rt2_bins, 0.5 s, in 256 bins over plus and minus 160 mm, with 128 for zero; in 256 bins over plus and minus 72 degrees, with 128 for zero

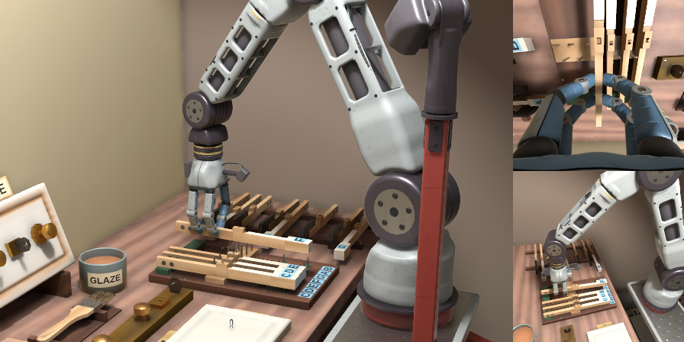R 742 -128 99, 0 0 -100, 2 100 0, 5, tips 19 -9 147, 18 11 146, -18 10 146, -18 -10 146. Camera 11 1376 708, 37 -89 -28, -92 -39 1

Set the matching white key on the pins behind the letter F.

0 129 133 123 128 128 131 255 128 128 128 128 128 128 128 128 128 128 128 128
